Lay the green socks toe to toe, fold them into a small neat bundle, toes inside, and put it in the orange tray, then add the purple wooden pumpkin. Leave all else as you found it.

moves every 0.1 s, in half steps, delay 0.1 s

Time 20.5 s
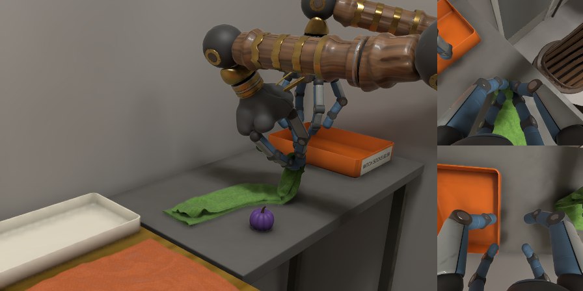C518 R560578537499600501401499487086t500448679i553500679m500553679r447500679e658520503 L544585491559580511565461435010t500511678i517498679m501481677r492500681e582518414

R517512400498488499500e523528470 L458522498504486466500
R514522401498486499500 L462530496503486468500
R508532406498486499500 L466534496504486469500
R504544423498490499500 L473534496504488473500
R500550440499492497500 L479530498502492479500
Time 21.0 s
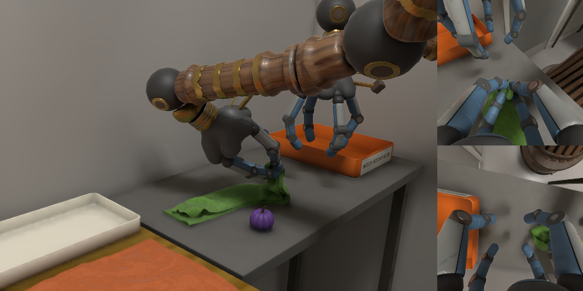C518 R564583511499600500403499475086t500448679i553500679m500553679r447500679e666528493 L534591491579558521557443441009t500510678i517498679m501481677r492500680e557515417

R498546457 L485526497
R499536470498498499500 L488522497
R501520484 L495512497
L499504497
hold
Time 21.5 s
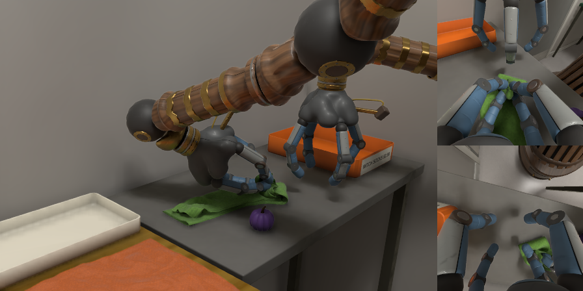C518 R563594501500600500404500471086t500448679i553500679m500553679r447500679e666533488 L530598491583550524553438442009t500510678i517498679m502481677r492500680e543515414

R499498497 L501498496500498500500
hold
hold
hold
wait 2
L502496497
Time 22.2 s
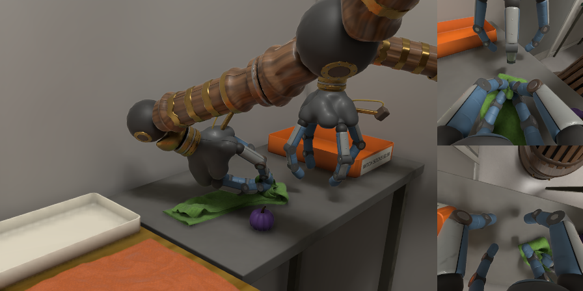C518 R563594501500600500404500471086t500448679i553500679m500553679r447500679e666533488 L530598491583550525554438443009t500510678i517498679m502481677r492500680e543515414

hold
hold
hold
Rt500504500i495500500m500496500r505500500 L498492496t500483489i470502480m498525485r529500478
L496486495t500500496i489502490m498509493r507500492
Rt500504500m500496500 L495484494t500520500i513502498m498488500r482500498
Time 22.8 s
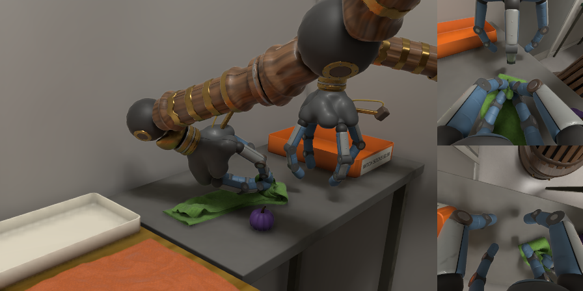C518 R563594501500600500404500471082t500450679i551500679m500552679r449500679e666533488 L530597491583550525554438443010t500511678i517498679m501481677r492500680e544515414

Ri497500499m500497499r503500499 L492484494t500527501i523501500m499479502r473499500
Rt500506499i492500498m500492498r509500498 L480478491t500526503i526501502m500476504r472498501
R498500496t500501500i499500500m500499500r501500500 L462472484t500514501i516500502m500485503r478499501
R484510492t500499500i502500501r498500501 L440464474498496503500t500504500i506500501m500495501r490500500e481482504
R466520486 L425458461496490509500i500500501e496486509
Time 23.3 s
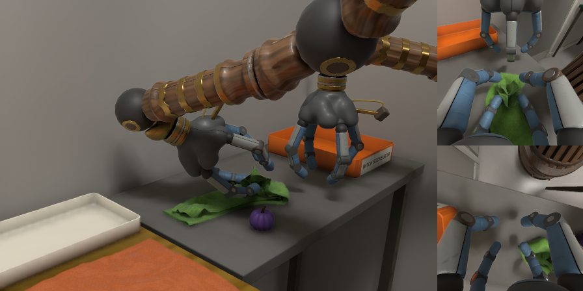C518 R563594500500600500404500471072t500454678i545500678m500546678r456500678e666533488 L523592489583550525555438443062t500540679i540500678m500459679r462500679e543514415

R443522481m500501501 L417458444492486516500i499500500m500501500e514476522
R426516476 L414464427488482521500i499500500e520458535
R419506474 L417470416488478521500e514452536
R417500472 L419478409486478520500e505458528
R415498471 L419484406485480521500e492452529
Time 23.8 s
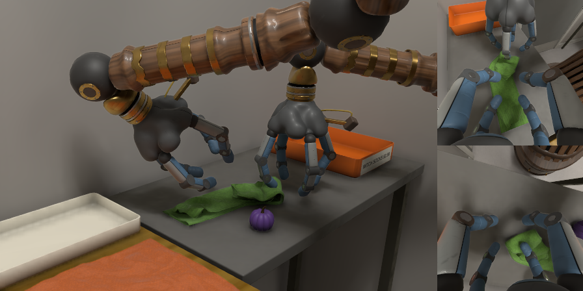C518 R545599495501600499404501471075t500452678i548500679m500547679r452500679e650534489 L500583472568565534573445460061t500540678i540500679m500460679r460500679e548506422

R415498471 L419488406484480523500e480438533
R414498473 L422492405484480523500e470428530
R414496473 L422496405485480521500e466438521
R417496470 L422498405485480521500e469472506
R418496468 L423498407485480521500e479500495
